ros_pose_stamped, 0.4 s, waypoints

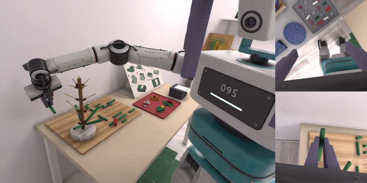R 619 -539 153, 1 -53 -85, -91 -36 21, 11. L 353 122 502, 0 0 -100, 0 -100 0, 128. Base. Camera 544 249 581, -41 -80 -43, -91 42 8
right_pose: {position: {x: 0.6193, y: -0.5386, z: 0.1534}, orientation: {x: 0.811, y: -0.516, z: 0.154, w: 0.231}}
right_gripper: {position: 0.0112}
left_pose: {position: {x: 0.3528, y: 0.1221, z: 0.5019}, orientation: {x: -1.000, y: 0.000, z: 0.000, w: 0.000}}
left_gripper: {position: 0.1280}
base: {forward: 0.0000, left: 0.0000, turn_left: 0.000}

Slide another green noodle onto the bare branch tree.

right_pose: {position: {x: 0.6341, y: -0.4772, z: 0.1588}, orientation: {x: 0.847, y: -0.264, z: 0.190, w: 0.420}}
right_gripper: {position: 0.0002}
left_pose: {position: {x: 0.3525, y: 0.1209, z: 0.5019}, orientation: {x: -1.000, y: 0.000, z: 0.000, w: 0.000}}
